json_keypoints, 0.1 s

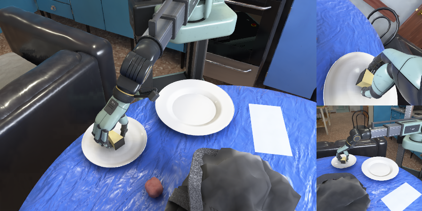R 608 -457 29, 1 0 -100, 43 -90 0, 38, tips 15 20 124, 21 73 125, 4 73 125, -13 73 122. Camera 1120 -474 677, -67 20 -71, 29 96 0
{"arm": {"points": [607.0, -457.1, 148.8, 595.0, -431.0, 28.8, 620.2, -483.4, 28.9], "thumb": [15.1, 20.2, 124.4], "index": [21.1, 73.2, 125.3], "middle": [4.1, 73.4, 125.4], "ring": [-12.8, 73.5, 121.9]}}

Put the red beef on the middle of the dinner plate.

{"arm": {"points": [607.5, -456.8, 153.1, 595.4, -430.3, 33.1, 620.9, -483.4, 33.2], "thumb": [14.7, 19.5, 124.4], "index": [21.2, 75.2, 125.4], "middle": [4.1, 74.8, 125.4], "ring": [-12.8, 75.5, 121.9]}}
